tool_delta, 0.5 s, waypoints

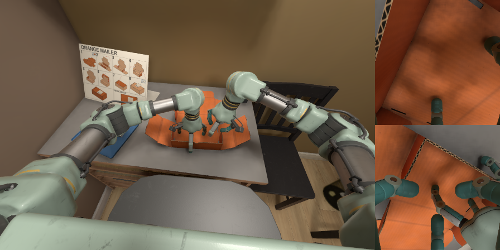R 116 515 376, -23 97 -3, -97 -23 7, 48, tips 0 -33 134, 27 16 133, -28 16 132. L 19 595 386, 1 100 -6, -83 4 56, 122, tips 0 71 147, 61 -35 146, -57 -34 147. Base. Head 5 52. Camera 614, 0 79 62, 100 0 0

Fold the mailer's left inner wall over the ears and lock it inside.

R368488485500482498499t500500499i500500500m500500500 L500502514502504500504t500495501i498500501m488498498 B500500500 E501500
